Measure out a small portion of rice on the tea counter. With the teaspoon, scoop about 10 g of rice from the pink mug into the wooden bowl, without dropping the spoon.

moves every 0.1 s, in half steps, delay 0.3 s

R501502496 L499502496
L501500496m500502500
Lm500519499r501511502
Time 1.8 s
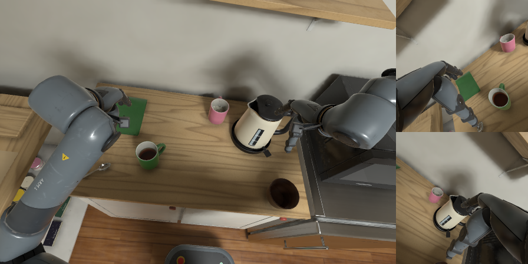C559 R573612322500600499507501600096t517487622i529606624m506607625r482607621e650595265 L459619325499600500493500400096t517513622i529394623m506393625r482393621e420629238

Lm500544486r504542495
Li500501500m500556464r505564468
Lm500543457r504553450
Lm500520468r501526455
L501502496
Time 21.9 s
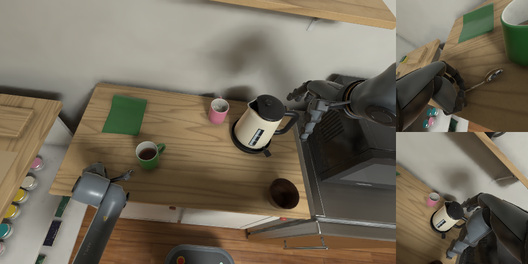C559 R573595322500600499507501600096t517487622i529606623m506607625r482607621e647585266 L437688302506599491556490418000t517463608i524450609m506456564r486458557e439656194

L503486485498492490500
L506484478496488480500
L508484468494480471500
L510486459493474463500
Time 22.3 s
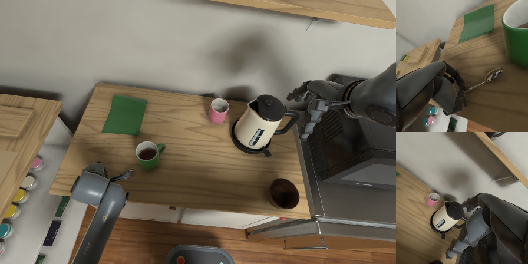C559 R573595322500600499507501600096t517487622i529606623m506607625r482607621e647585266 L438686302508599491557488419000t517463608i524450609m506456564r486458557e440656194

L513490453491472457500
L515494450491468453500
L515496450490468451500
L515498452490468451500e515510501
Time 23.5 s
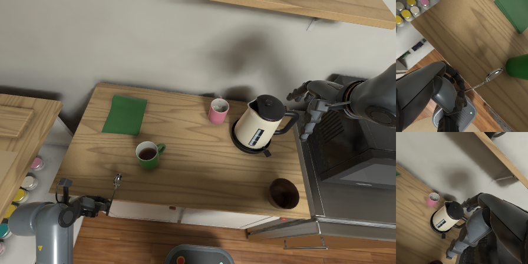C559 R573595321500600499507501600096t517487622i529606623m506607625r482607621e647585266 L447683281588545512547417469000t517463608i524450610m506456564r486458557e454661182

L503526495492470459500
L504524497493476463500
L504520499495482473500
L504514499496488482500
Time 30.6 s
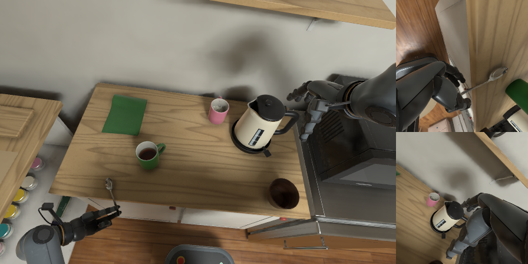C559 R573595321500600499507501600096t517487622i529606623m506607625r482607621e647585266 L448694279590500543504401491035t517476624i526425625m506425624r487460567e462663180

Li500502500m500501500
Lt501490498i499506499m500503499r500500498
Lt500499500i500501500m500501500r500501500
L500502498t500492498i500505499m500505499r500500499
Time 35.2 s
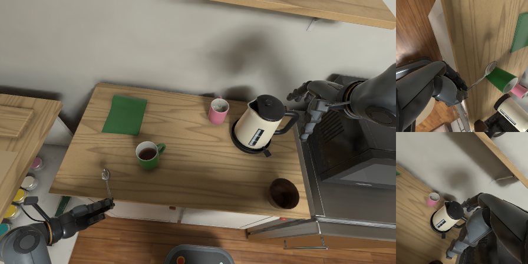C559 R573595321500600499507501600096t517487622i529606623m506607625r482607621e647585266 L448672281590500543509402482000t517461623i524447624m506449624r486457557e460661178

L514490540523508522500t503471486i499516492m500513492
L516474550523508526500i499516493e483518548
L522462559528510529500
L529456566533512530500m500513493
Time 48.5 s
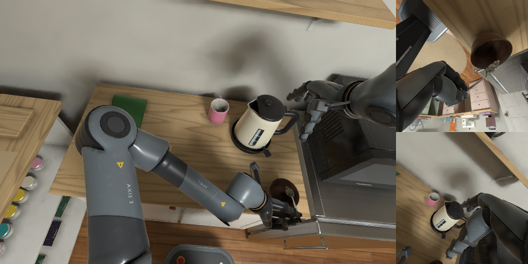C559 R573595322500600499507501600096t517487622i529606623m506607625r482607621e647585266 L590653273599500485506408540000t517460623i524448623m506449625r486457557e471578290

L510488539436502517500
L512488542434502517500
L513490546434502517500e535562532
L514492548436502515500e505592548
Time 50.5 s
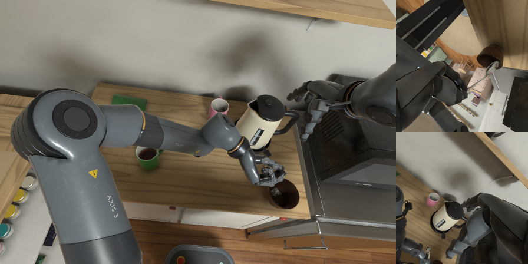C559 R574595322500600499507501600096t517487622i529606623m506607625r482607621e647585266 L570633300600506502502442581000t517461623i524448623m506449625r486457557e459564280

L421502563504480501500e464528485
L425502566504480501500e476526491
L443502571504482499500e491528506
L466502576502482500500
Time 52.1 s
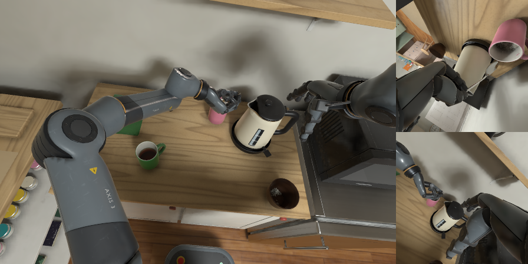C559 R574595322500600499507501600096t517487622i529606623m506607625r482607621e647585266 L548635368585505553461438568000t517461623i524448623m506449625r486457557e453582284

L499500496
L500506498
L500514498498498498500
L498524498493496495500
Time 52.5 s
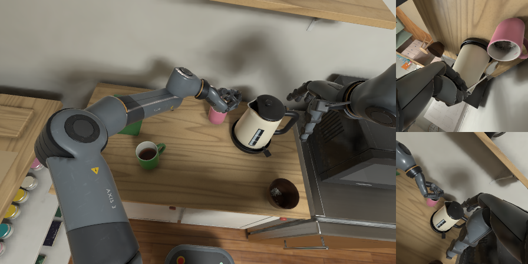C559 R573595321500600499507501600096t517487622i529606623m506607625r482607621e647585266 L548635369584505554460438567000t517461623i524448623m506449625r486457557e454583285

L496536501491494494500e527532521
L495544503491494494500
L495550505491492494500
L496550503491492494500
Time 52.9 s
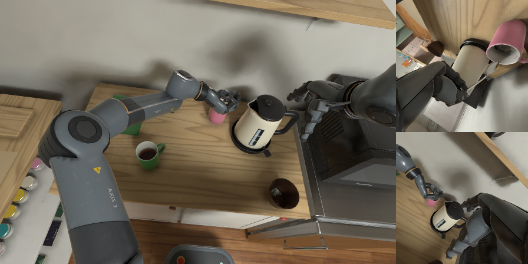C559 R574595321500600499507501600096t517487622i529606623m506607625r482607621e647585266 L548639370583505556458441569000t517461623i524448623m506449625r486457557e454585286

L496546503493492495500
L498540500497492496500
L500538498500492500500
L499532496502492502500
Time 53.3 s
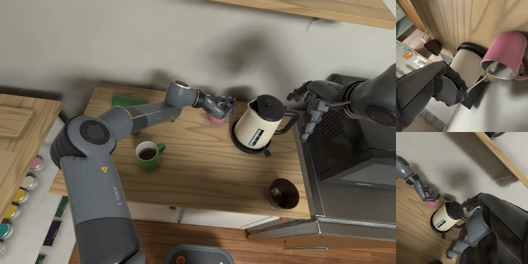C559 R574595322500600499507501600096t517487622i529606623m506607625r482607621e647585266 L547650372580506560450449570000t517461623i524448623m506449625r486457557e455593288

L501524496503494504500
L498520498500494502500
L496512503500494500500
L493508507498496498500
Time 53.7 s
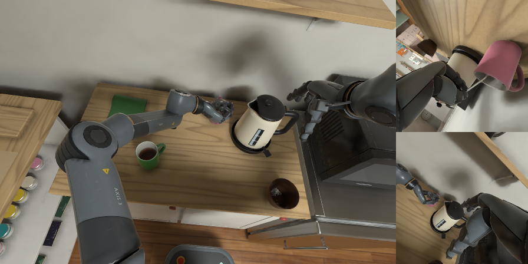C559 R574595321500600499507501600096t517487622i529606623m506607625r482607621e647585266 L547657373576506564447448567000t516461623i524448623m506449625r486457557e454597288

L490500510495496497500
L489496508498498498500
L495494503505500503500
L501498494514502509500t505472487i499518491
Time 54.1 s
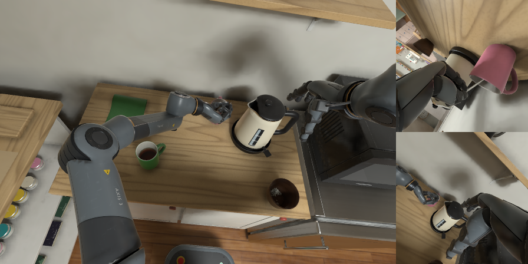C559 R574595321500600499507501600096t517487622i529606623m506607625r482607621e647585266 L546658375574506567445450566000t516461623i524448623m506449625r486457557e455599288

L507502484522504516500e518498509
L510506478529504521500e513492506
L511510473533506522500
L511516471531508522500
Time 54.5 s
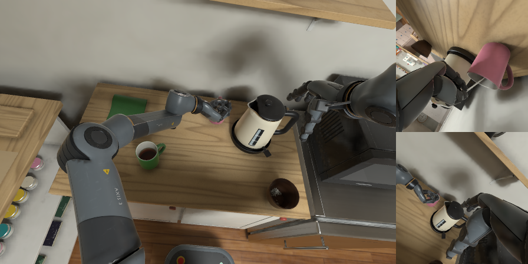C559 R573595322500600499507501600096t517487622i529606623m506607625r482607621e647585266 L546658375575504566449440562000t517461623i524448623m506449625r486457557e454597288

L511518473531508522500
L511518473533508520500
L507516474533508520500
L504514477533510520500
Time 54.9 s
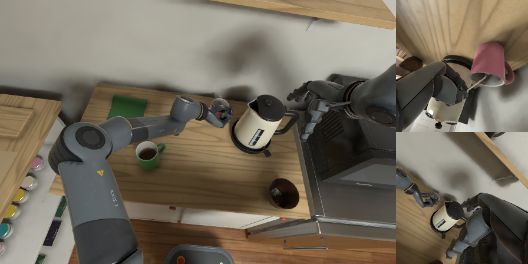C559 R574595321500600499507501600096t517487622i529606623m506607625r482607621e647585266 L548660370578502563462421549000t517461623i524448623m506449625r486457557e452596287

L502514477532512518500
L500512478532512518500
L498514480532512518500
L497512484534510516500
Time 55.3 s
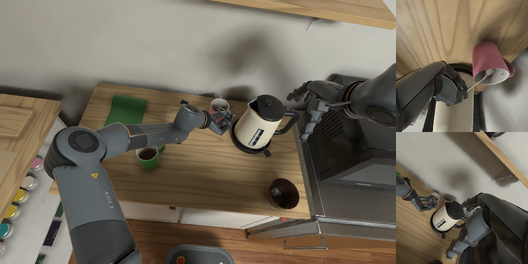C559 R574595321500600499507501600096t517487622i529606623m506607625r482607621e647585266 L550663365583498556480406526000t517461623i524448623m506449625r486457557e449599285

L497516486536508515500
L496516489536508515500
L496514491533508514500
L496512493533506514500
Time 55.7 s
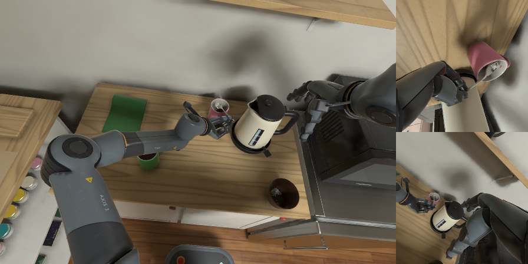C559 R574595321500600499507501600096t517487622i529606623m506607625r482607621e647585266 L550665362587496549492400505000t517461623i524448623m506449625r486457557e446602283

L499510494531504512500
L499506496524502509500
L497502496518502507500
L499502496511500504500
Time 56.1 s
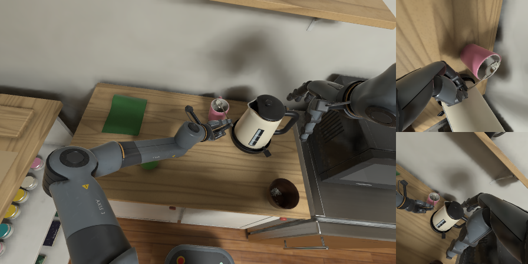C559 R573595321500600499507501600096t517487622i529606623m506607625r482607621e647585266 L549668361590493543504403477000t517461623i524448623m506449625r486457557e443613280

L499502496506500501500
L501500496502500500500
hold
hold
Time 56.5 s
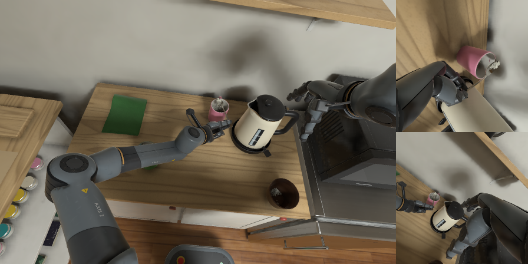C559 R574595321500600499507501600096t517487622i529606623m506607625r482607621e647585266 L549668361591492541507406468000t517461623i524448623m506449625r486457557e442617278

hold
hold
hold
hold
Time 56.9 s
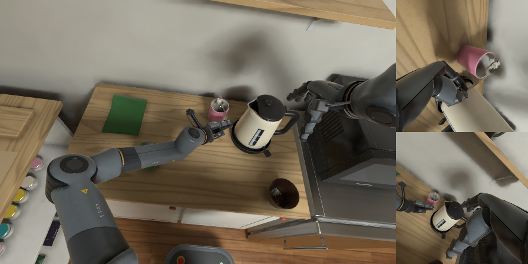C559 R574595321500600499507501600096t517487622i529606623m506607625r482607621e647585266 L549668361591492542507406468000t517461623i524448623m506449625r486457557e442617278

L502494489502500500500
L504488479502502500500
L506482460504504499500
L505480444504504497500
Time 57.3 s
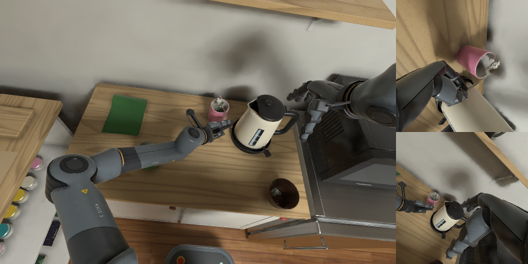C559 R574595322500600499507501600096t517487622i529606623m506607625r482607621e647585266 L549668360591492542506406467000t517461623i524448623m506449625r486457557e442617278

L500486427502506498500m500511494
L497492411502510500500
L495498401500514500500
L492500400500514500500
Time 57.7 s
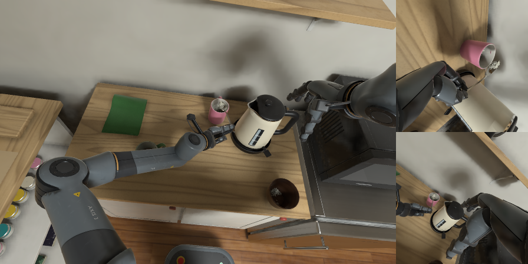C559 R574595321500600499507501600096t517487622i529606623m506607625r482607621e647585266 L550664349592490538504406466000t517461623i524448623m506449625r486457557e437615274

L492502396500514498500
L494502399500514498500e477512464
L501502402500514500500e482508471
L510502406500516500500e488504482
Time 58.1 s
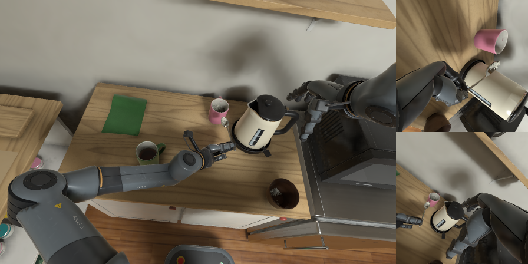C559 R573595321500600499507501600096t517487622i529606623m506607625r482607621e647585266 L548663327595490529501406466000t517461623i524448623m506449625r486457557e429614265

L528504417500516500500e505510505
L544504426500516500500
L558504433500518500500
L563504439500518500500
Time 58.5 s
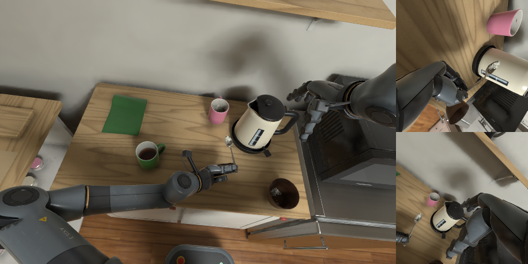C559 R573595321500600499507501600096t517487622i529606623m506607625r482607621e647585266 L550663307598490519497406466000t517461623i524448623m506449625r486457557e425614259

L565504438500518500500
L565504438500518500500
L568504440500518502500
L566504442500516502500
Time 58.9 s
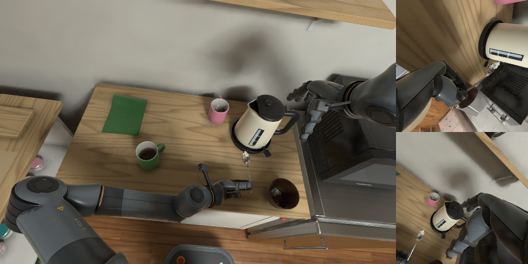C559 R574595322500600499507501600096t517487622i529606623m506607625r482607621e647585266 L564663293599489506492406467000t517461623i524448623m506449625r486457557e432617268

L566504442498516500500
L564502444496516501500
L557498448491516504500
L548492454483512505500
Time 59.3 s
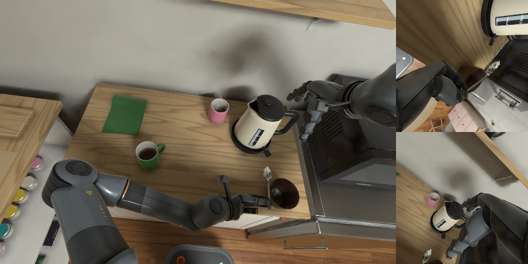C559 R574595321500600499507501600096t517487622i529606623m506607625r482607621e647585266 L578664280599489494488406468000t517461623i524448623m506449625r486457557e445621279

L532482467465508509500
L518470480449506512500
L511464494440502514500
L505464507434500515500
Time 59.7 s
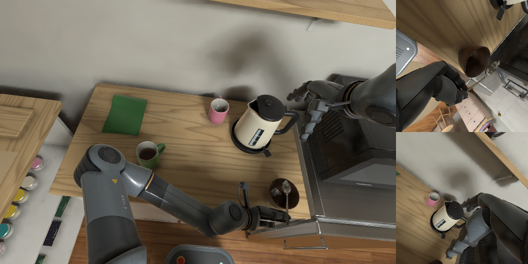C559 R574595321500600499507501600096t517487622i529606623m506607625r482607621e647585266 L588663271599491486488403480000t517461623i524448623m506449625r486457557e455619286

L505466515432500518500
L507470525430500518500
L511476533430500516500e571392498
L512480538432500516500e579416497
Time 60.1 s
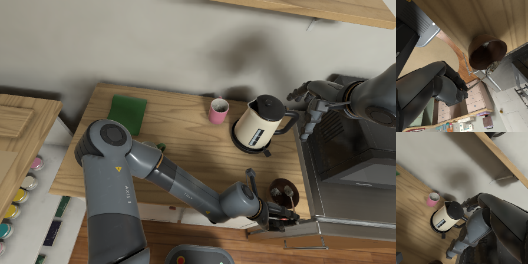C559 R573595321500600499507501600096t517487622i529606623m506607625r482607621e647585266 L590654272599497488501406533000t517461623i524448623m506449625r486457557e463592291

L513484544434500517500
L511488547436502517500
L512490549438502514500
L511492547440500514500
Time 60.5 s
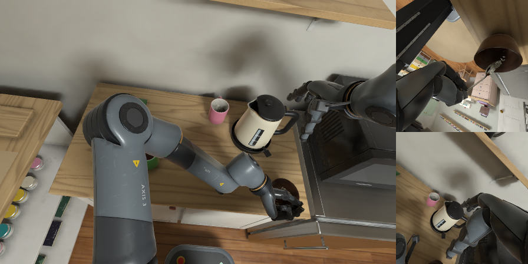C559 R574595321500600499507501600096t517487622i529606623m506607625r482607621e647585266 L592650281599504489511437577000t517461623i524448623m506449625r486457557e477574290

L510496539449500512500e552538514
L508498529463500509500
L504490509
L498480488505498497500
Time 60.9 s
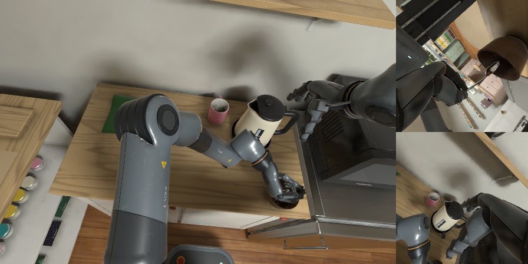C559 R574595322500600499507501600096t517487622i529606623m506607625r482607621e647585266 L595648290599509486516474595000t517461623i524448623m506449625r486457557e486576292

L490462471529498492500
L480450461545498489500e461444477
L467452470545496489500
L455462489539492492500
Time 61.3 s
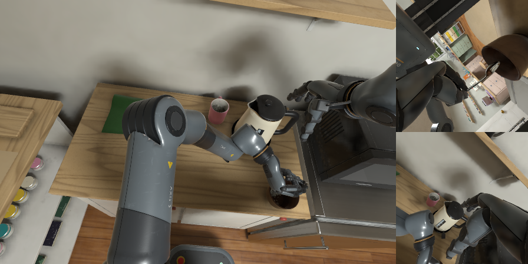C559 R574595322500600499507501600096t517487622i529606623m506607625r482607621e647585266 L595643291599509486516475596000t517461623i524448623m506449625r486457557e486574291

L438478516529488494500
L422490540518484496500
L415498554510482500500t503472487e429512480
L416500558506482501500e425530482
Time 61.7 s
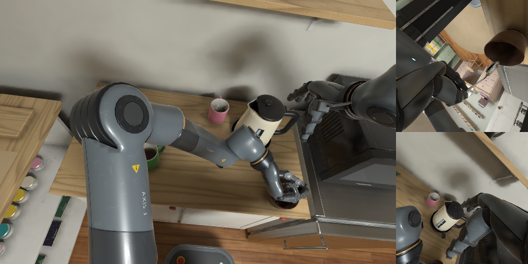C559 R574595321500600499507501600096t517487622i529606623m506607625r482607621e647585266 L585634289600506494508448585000t517461623i524448623m506449625r486457557e471563284

L414502560506480501500e423544481
L414502562506480501500e431546479
L414502562506480499500e443542479
L416502561506480499500e459530480
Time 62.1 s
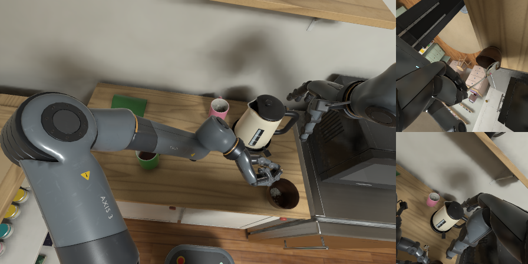C559 R574595321500600499507501600096t517487622i529606623m506607625r482607621e647585266 L566634303599505509495442581000t516461623i524448623m506449625r486457557e451567277

L421502565506480501500e473524485
L432502567504482501500e481530496
L453502572502480500500
L477504580502480500500
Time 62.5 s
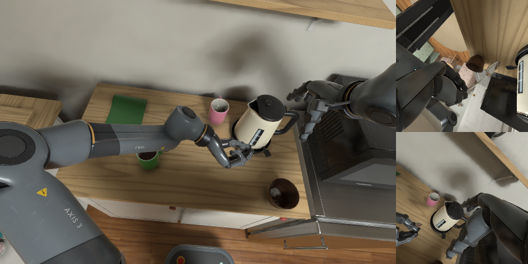C559 R573595321500600499507501600096t517487622i529606623m506607625r482607621e647585266 L548634318597504525483438577000t516461623i524448623m506449625r486457557e438574268

L501504586500480500500
L516506589498480500500
L522504591500480500500e559516562
L524504591500480498500
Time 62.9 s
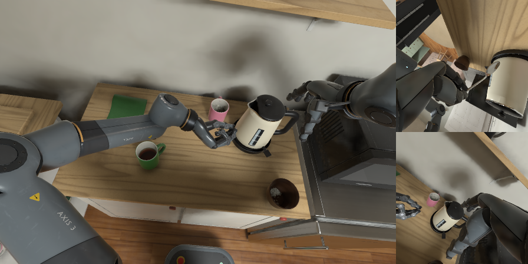C559 R573595321500600499507501600096t517487622i529606623m506607625r482607621e647585266 L541634334593503537473437573000t516461623i524448623m506449625r486457557e436577268

L525502585500480498500
L521504575498482500500
L516504558498486500500
L514502538500490500500
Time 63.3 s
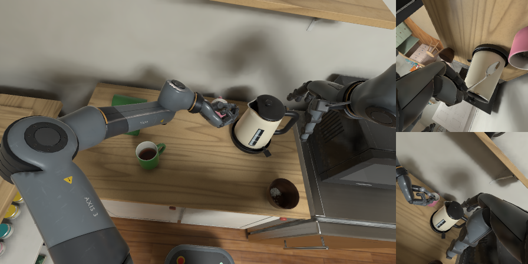C559 R574595321500600499507501600096t517487622i529606623m506607625r482607621e647585266 L546635358586503551461439569000t516461623i524448623m506449625r486457557e447581280

L507500517
hold
hold
hold
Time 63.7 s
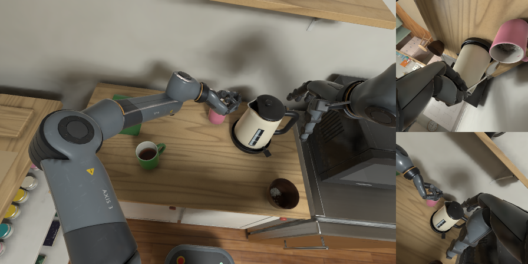C559 R574595322500600499507501600096t517487622i529606623m506607625r482607621e647585266 L549636368582504557457439567000t516461623i524448623m506449625r486457557e452583284

L499502496
hold
L499508496500498500500
L499516496500498498500
L500526498498498498500e527524521
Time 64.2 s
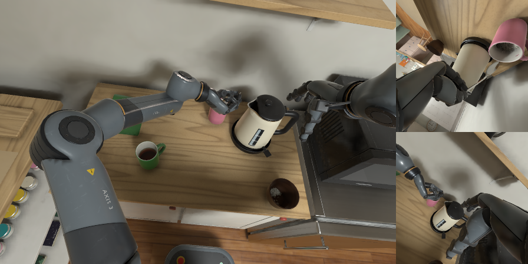C559 R573595321500600499507501600096t517487622i529606623m506607625r482607621e647585266 L548636368582504557457439566000t516461623i524448623m506449625r486457557e452583284

L502536500495496497500e529528523
L500546502495494497500
L500552502495494497500
L500552502498492498500
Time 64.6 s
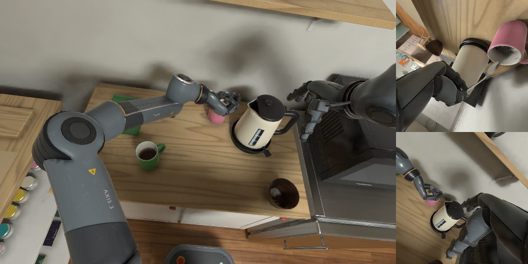C559 R573595321500600499507501600096t517487622i529606623m506607625r482607621e647585266 L548640369581504558455440567000t516461623i524448623m506449625r486457557e453586285

L500548500498492498500
L500542498498494498500
L500536498500494500500
L500532498502494502500
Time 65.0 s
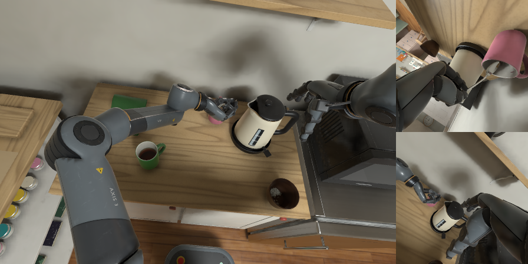C559 R574595322500600499507501600096t517487622i529606623m506607625r482607621e647585266 L548651370578504562450443566000t516461623i524448623m506449625r486457557e453593287

L502528498505494503500
L502522498509494506500
L501520496514496509500t505472486
L503516493519498513500
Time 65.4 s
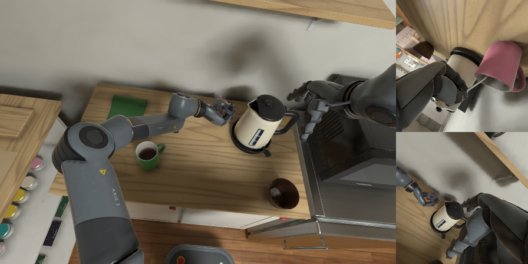C559 R574595321500600499507501600096t517487622i529606623m506607625r482607621e647585266 L549658371575504566448443563000t516461623i524448623m506449625r486457557e453598287

L502514491522498516500
L502508489526500519500
L503506485529504521500
L504504481529508521500
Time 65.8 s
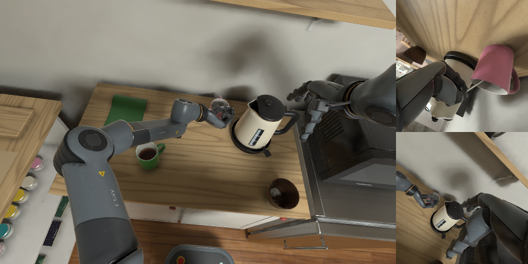C559 R574595321500600499507501600096t517487622i529606623m506607625r482607621e647585266 L549662371574502568451432555000t516461623i524448623m506449625r486457557e452600286

L504504479531510520500
L504506479533510520500
L504508477533510520500
L504510479532510518500
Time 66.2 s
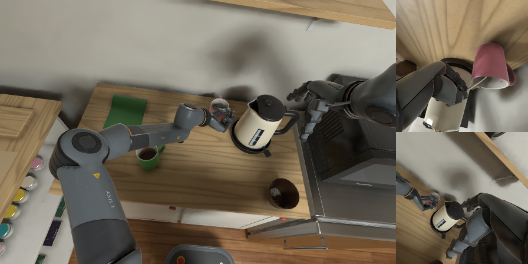C559 R574595321500600499507501600096t517487622i529606623m506607625r482607621e647585266 L550663368576499565465415539000t517461623i524448623m506449625r486457557e449601285

L502514481534508518500
L501516484534508518500
L497516486534508518500
L498514488534508518500
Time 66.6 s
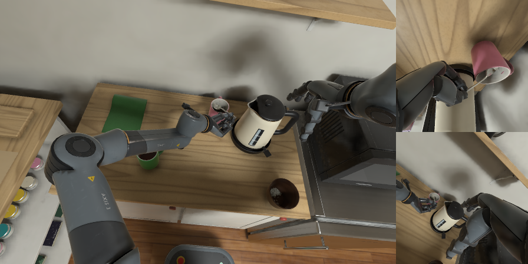C559 R574595321500600499507501600096t517487622i529606623m506607625r482607621e647585266 L551664364581495558481404518000t517461623i524448623m506449625r486457557e447605283

L496514489534506518500
L496514491534504516500
L498512492531504514500
L499508494527502511500
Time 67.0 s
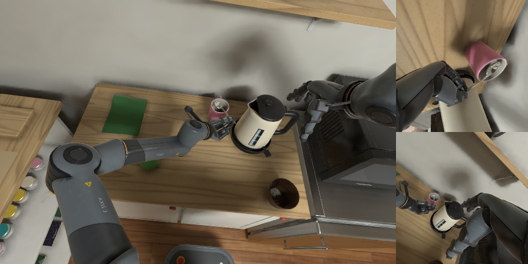C559 R574595321500600499507501600096t517487622i529606623m506607625r482607621e647585266 L551667362586492551495400493000t517461623i524448623m506449625r486457557e444612281

L499504496520502508500
L499504496511502506500
hold
hold
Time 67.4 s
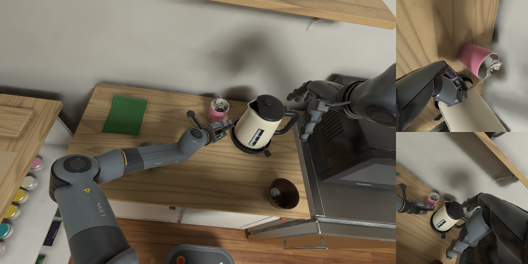C559 R573595321500600499507501600096t517487622i529606623m506607625r482607621e647585266 L550669361588490547504404471000t517461623i524448623m506449625r486457557e443620278

hold
hold
hold
L502494489
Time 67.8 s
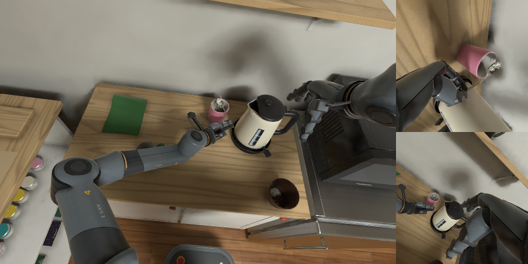C559 R574595321500600499507501600096t517487622i529606623m506607625r482607621e647585266 L550669361588490546505405468000t517461623i524448623m506449625r486457557e443620278

L506486478e505496505
L507478462500502502500e498488502
L505476444500506502500e491482498
L500482427500508502500e484480491
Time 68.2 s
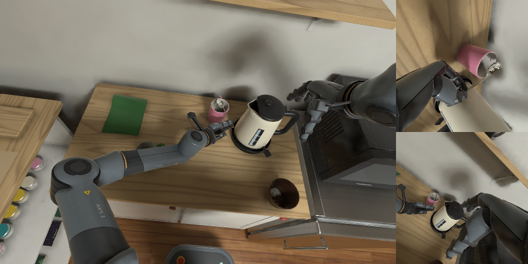C559 R574595322500600499507501600096t517487622i529606623m506607625r482607621e647585266 L550669360588490546505405468000t517461623i524448623m506449625r486457557e443619278

L497490411500512502500
L493498402500514500500
L492500398500514500500
L492502398500514500500
